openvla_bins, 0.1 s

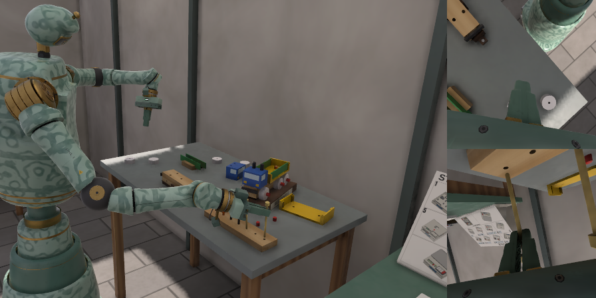R 129 192 1174, 92 28 27, -18 -31 94, 5. L -349 -114 1720, -12 99 -3, -96 -11 25, 0. Base. Camera 658, 4 -95 -31

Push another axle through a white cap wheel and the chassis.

129 111 122 128 128 128 0 128 128 128 128 128 128 0 128 128 128
